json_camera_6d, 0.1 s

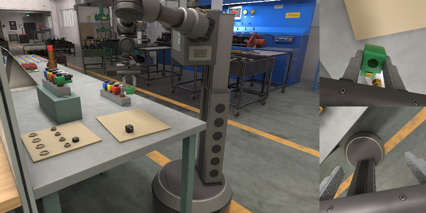R -129 -413 1439, 0 94 33, -13 -33 94, 110. L -147 -88 1107, 0 94 33, -99 5 -14, 35. Base. Camera 1253, 0 -94 -33
{"right": {"position": [-0.129, -0.413, 1.439], "rotation": [-0.992, 0.039, -0.120, -0.126, -0.328, 0.936], "gripper": 0.110}, "left": {"position": [-0.147, -0.088, 1.107], "rotation": [0.145, 0.328, -0.934, -0.989, 0.051, -0.136], "gripper": 0.035}, "base": [0.000, 0.000, 0.000]}

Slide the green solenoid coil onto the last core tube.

{"right": {"position": [-0.130, -0.413, 1.440], "rotation": [-0.992, 0.040, -0.120, -0.126, -0.328, 0.936], "gripper": 0.110}, "left": {"position": [-0.166, -0.111, 1.139], "rotation": [-0.236, 0.324, -0.916, -0.972, -0.083, 0.221], "gripper": 0.000}, "base": [0.000, 0.000, 0.000]}
